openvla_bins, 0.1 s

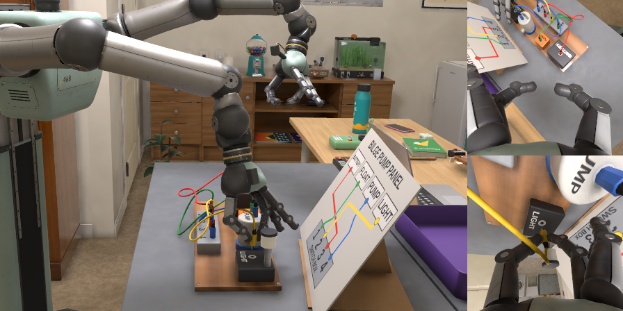R 39 159 1119, 19 98 -1, 88 -17 45, 5, tips 0 -13 143, 23 78 145, 0 9 146, -23 87 142. L 128 -132 1440, -25 94 -22, -70 -1 71, 26, tips 0 23 128, 23 -103 129, 0 -21 131, -23 -101 131. Base. Camera 551, 3 -96 -28

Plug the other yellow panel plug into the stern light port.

128 130 129 130 129 124 0 128 128 128 128 128 128 128 128 128 128 128 128 128 128 128 128 128 128 54 128 128 128 128 128 128 128 128 128 128 128 128 128 128 128
